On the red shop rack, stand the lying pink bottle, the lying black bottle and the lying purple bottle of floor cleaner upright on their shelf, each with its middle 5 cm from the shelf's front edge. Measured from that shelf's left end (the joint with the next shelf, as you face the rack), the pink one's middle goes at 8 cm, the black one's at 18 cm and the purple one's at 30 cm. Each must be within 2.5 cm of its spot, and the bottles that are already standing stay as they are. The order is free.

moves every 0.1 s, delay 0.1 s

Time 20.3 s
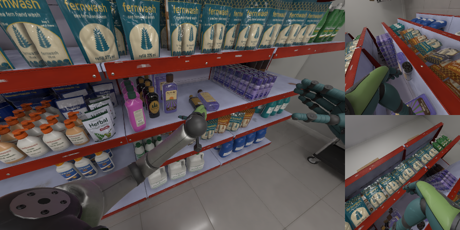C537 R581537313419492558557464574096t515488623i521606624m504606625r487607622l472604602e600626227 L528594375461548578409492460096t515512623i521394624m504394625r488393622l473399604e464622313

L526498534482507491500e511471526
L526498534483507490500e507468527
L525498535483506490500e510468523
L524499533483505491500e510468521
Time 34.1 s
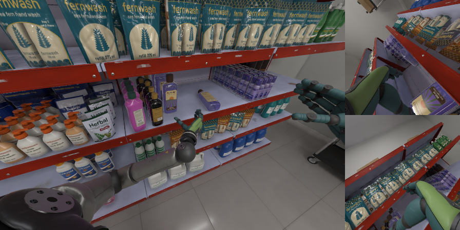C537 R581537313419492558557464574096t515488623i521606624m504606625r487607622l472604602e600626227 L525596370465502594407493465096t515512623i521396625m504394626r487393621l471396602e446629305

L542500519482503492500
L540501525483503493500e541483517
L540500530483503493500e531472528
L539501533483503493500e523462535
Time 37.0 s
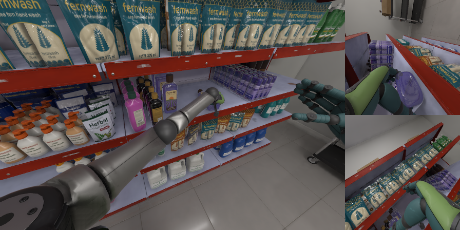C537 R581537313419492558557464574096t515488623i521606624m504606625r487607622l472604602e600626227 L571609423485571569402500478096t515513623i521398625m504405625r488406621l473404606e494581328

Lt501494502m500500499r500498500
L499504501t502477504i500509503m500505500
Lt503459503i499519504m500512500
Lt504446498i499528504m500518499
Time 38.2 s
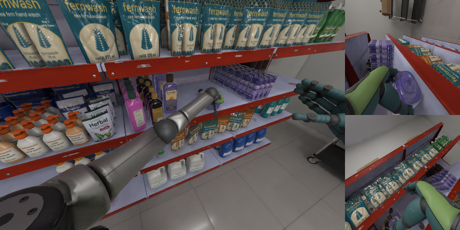C537 R581537313419492558557464574096t515488623i521606624m504606625r487607622l472604602e600626227 L570610423485571569402500479082t513501625i520402626m504406625r487408622l472405607e493581328

L494501496t506456497m500518498r500503500
L487500493
L480499490r500501500
L475499488m500519498r500498500
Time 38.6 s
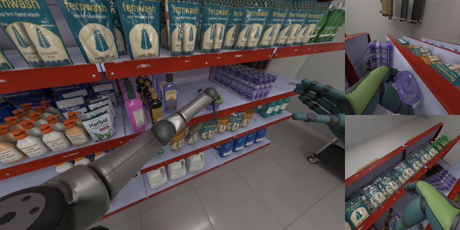C537 R581537313419492558557464574096t515488623i521606624m504606625r487607622l472604602e600626227 L567609421486571569402500479082t513501625i521402626m504406625r487409622l472405607e486588329

L474500487
L473500486
L473500486r500504500
L474500486
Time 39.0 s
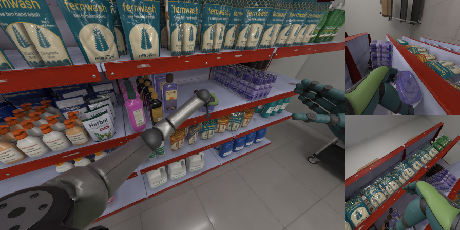C537 R581537313419492558557464574096t515488623i521606624m504606625r487607622l472604602e600626227 L555609415486571569402500479082t514501625i521402626m504406625r487408622l472405607e473598329

L479500489r500501500
L485500492t506456497r500497500
L491500495t503478501i499512502m500510500r500499500
Lt499500500i500501500m500501500r500501500
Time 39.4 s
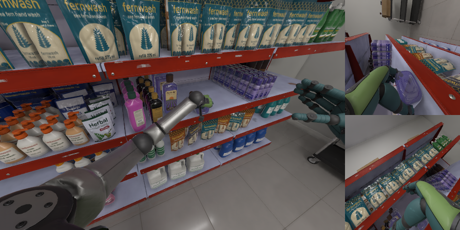C537 R581537313419492558557464574096t515488623i521606624m504606625r487607622l472604602e600626227 L548609411486571569402500479082t514501625i521402626m504406625r487408622l472405607e467602329

Lt500501500i500499500m500499500r500501500l500499500
Lt500500501i500499500m500499500r500499500l500498499
Lt501499501i500500501m500499500r500498500l500497499
Lt501499501i500501501m500498500r500497500l500496498
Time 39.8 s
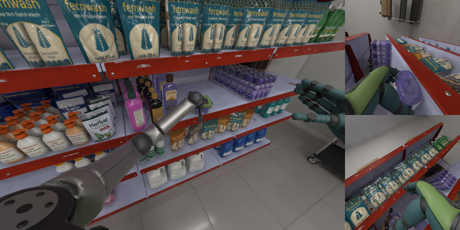C537 R581537313419492558557464574096t515488623i521606624m504606625r487607622l472604602e600626227 L548609411485571569402500479093t512508624i521396625m504403625r487407622l473405607e467602329

Lt503502500i500501501m500490500r500490500l500492496
Lt504502500i500501501m499489500r500487500l499493496
Lt504503499i499500500m500493499
Lt504502499m500499499
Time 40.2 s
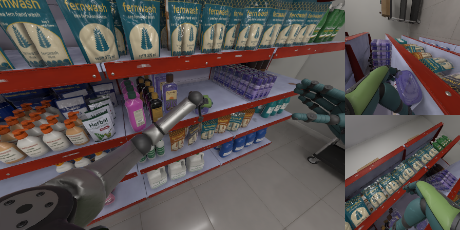C537 R581537313419492558557464574096t515488623i521606624m504606625r487607622l472604602e600626227 L548609411485571569402500478096t514511623i521395624m504393626r487395622l472398603e467602329

Lt503501500m500501500
hold
L500500500
L500498500t501499500i500502501
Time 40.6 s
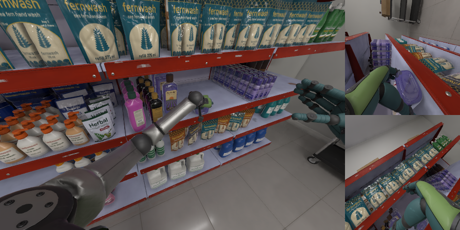C537 R581537313419492558557464574096t515488623i521606624m504606625r487607622l472604602e600626227 L548609411485571569402500478096t516513623i521393624m504393625r487393622l472399604e467602329

L499494501
L499489503499500500500t499499500
L498488509496500499500t498500500
L497489516492500498500i501499500
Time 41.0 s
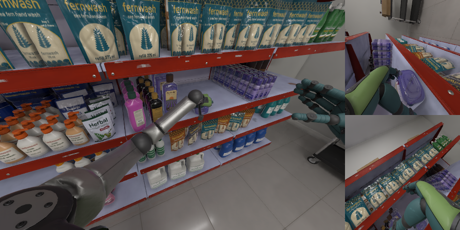C537 R581537313419492558557464574096t515488623i521606624m504606625r487607622l472604602e600626227 L548606412485572568402500478096t517512623i521396625m504393625r487393622l472399604e468599330

L496492520489500498500
L496496523487499497500
L496498520488499497500i500499500
L497499514491500498500
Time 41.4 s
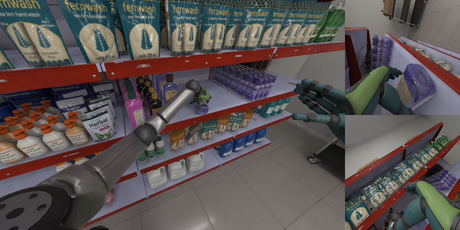C537 R581537313419492558557464574096t515488623i521606624m504606625r487607622l472604602e600626227 L546604421487583554403500477096t515512623i521395624m504393625r487393622l472399604e474588334

L498499508495500499500
hold
L500500501500500500500
hold
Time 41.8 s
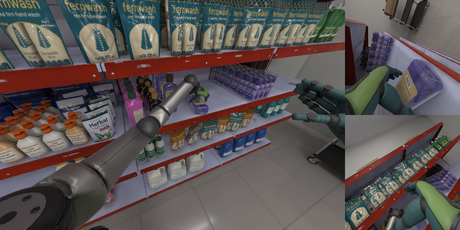C537 R581537313419492558557464574096t515488623i521606624m504606625r487607622l472604602e600626227 L545604423488587549403500478096t515512623i521396625m504393625r487393622l472399604e476584335

L500500500
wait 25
Ll500498499
hold
hold
hold
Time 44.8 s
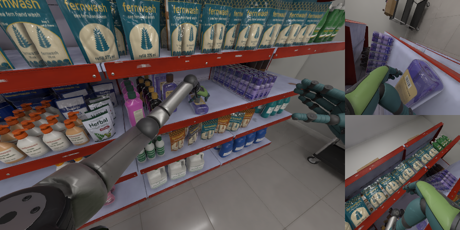C537 R581537313419492558557464574096t515488623i521606624m504606625r487607622l472604602e600626227 L545604423488587549403500478096t515512623i521396625m504393625r487393622l472396602e475584335

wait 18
L500501501500501500500
L500502501500502500500
L501504503501503500500
L501507505501504500500
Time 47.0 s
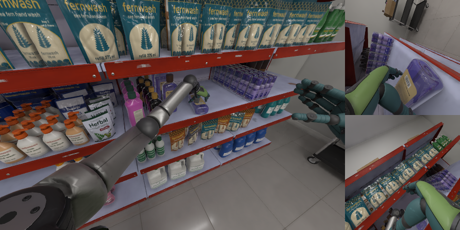C537 R581537313419492558557464574096t515488623i521606624m504606625r487607622l472604602e600626227 L546605424490586549402500480096t515512623i521396625m504393625r487393622l472396602e476584335

L500510506501503500500
L499511506t500492502i500503501m500503500r500502500l500502501
L499510505500501500500t500486502i500509501m500509500r500508500l500506503
L500507504t500484501i500507501m500512500r500511500l500508504
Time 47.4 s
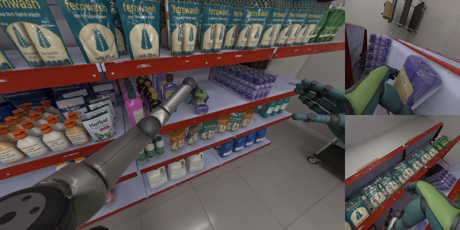C537 R581537313419492558557464574096t515488623i521606624m504606625r487607622l472604602e600626227 L546609426491586550401500483093t515505624i521398626m504397625r487397622l472399604e477583335

Lt500494500i500498499m500512500r500511500
Lt500502500m500512500r500511500l500505502
L500502501t500482501i500511501m500504500r500501500
Lt502460498i499522502m500507500r501503500
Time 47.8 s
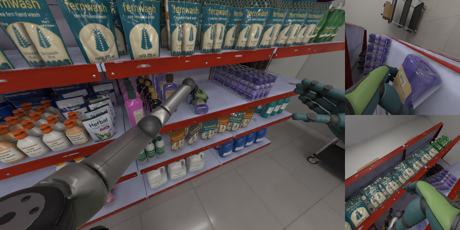C537 R581537313419492558557464574096t515488623i521606624m504606625r487607622l472604602e600626227 L546610427491586550401500484087t515504624i521400625m504405625r487406622l472406607e477583335

Lt503444492i499528501m500510500r501505500
Lt503449492i499523501m500513500
Lt503450490i499526500m501516499r500508501l500501501
Lt503451491
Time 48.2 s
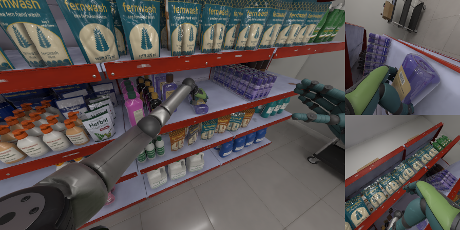C537 R581537313419492558557464574096t515488623i521606624m504606625r487607622l472604602e600626227 L545610427491586550401499484079t515498625i521404625m504404625r487405621l472406607e477583335

hold
hold
L499499499
L499495498501500500500
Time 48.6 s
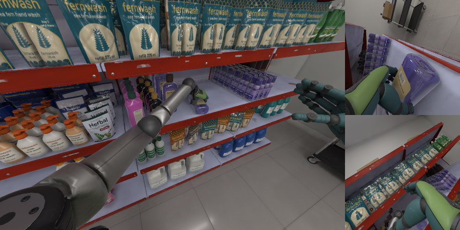C537 R581537313419492558557464574096t515488623i521606624m504606625r487607622l472604602e600626227 L546610427491586550401499484079t515498625i521404625m504404625r487405622l472407608e477583335

L499490497503500500500
L500483494504500500500
L502479487506500500500
L503478480508500501500
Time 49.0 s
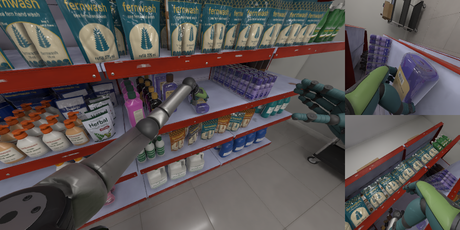C537 R581537313419492558557464574096t515488623i521606624m504606625r487607622l472604602e600626227 L545604423490582556401499484079t519498625i521404625m505404625r487407622l472407608e474587334

L503481475509500501500t498451490r501506500
L503483474509500501500
L502487478507500501500
L502490485506500501500
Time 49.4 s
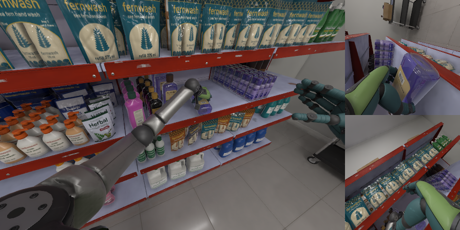C537 R581537313419492558557464574096t515488623i521606624m504606625r487607622l472604602e600626227 L546599414489575565401500483078t519498625i521404625m505404625r487407622l472407608e468595333

L501494492t496452490i500527500
hold
hold
hold
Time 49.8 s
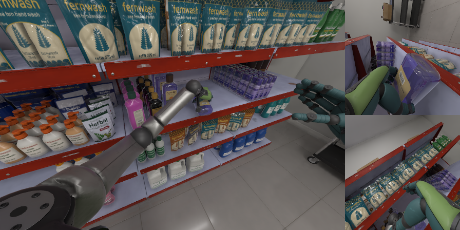C537 R581537313419492558557464574096t515488623i521606624m504606625r487607622l472604602e600626227 L546598413488573567401499483079t517498625i522405625m505404625r488406622l472407608e467596332

hold
hold
hold
L501496500
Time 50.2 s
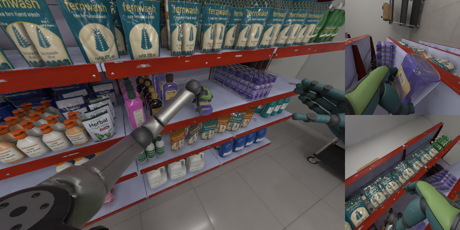C537 R581537313419492558557464574096t515488623i521606624m504606625r487607622l472604602e600626227 L547598413488573567401499483079t517498625i522405625m505404625r488406622l472407608e467596332

hold
hold
hold
L499496492502500501500
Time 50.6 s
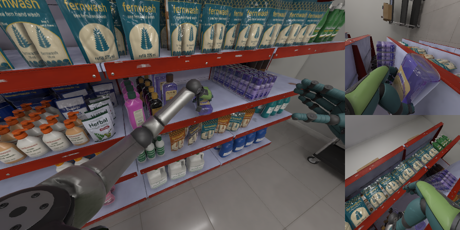C537 R581537313419492558557464574096t515488623i521606624m504606625r487607622l472604602e600626227 L547598413488573567401500483079t517498625i522405625m505404625r488406622l472407608e468595332

L499495484505501501500
L498494473510501502500
L497493464513501504500
L496492457515501505500i498526500m499516499r501507500
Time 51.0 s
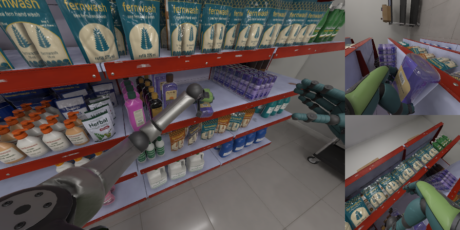C537 R581537313419492558557464574096t515488623i521606624m504606625r487607622l472604602e600626227 L546596403487563576401498485078t517498625i523405625m505404625r488406622l472407608e462602330

L496491456517502504500
L493492461518501504500
L490492469517500504500
L486493476517500504500
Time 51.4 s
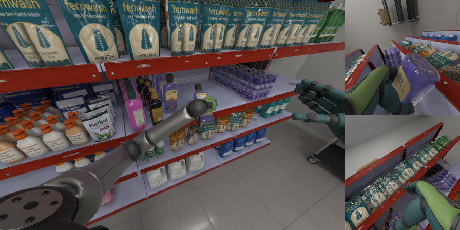C537 R581537313419492558557464574096t515488623i521606624m504606625r487607622l472604602e600626227 L542591385485537592401496485078t517498625i522404625m505404625r488406621l472407608e454610325

L484493481518500504500
L483493484518500504500
L483494485518500504500
L483494486518499503500t497452490r501508500e476505493
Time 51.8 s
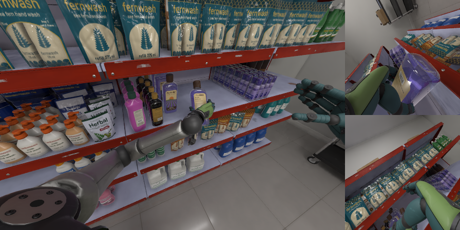C537 R581537313419492558557464574096t515488623i521606624m504606625r487607622l472604602e600626227 L534588379484510598401495484078t517498625i522404625m505404625r488406621l472407608e443614322

L483495487518498503500
L483496489517496504500
L483498491517495504500
L483499493517493504500
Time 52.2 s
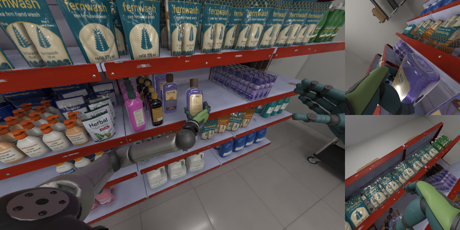C537 R581537313419492558557464574096t515488623i521606624m504606625r487607622l472604602e600626227 L528587375479487597403494478078t516498624i522405625m505404625r488406621l472407608e435617318

L483501495517492504500
L482500496517491504500
L482501497516491504500
L482501500515492503500
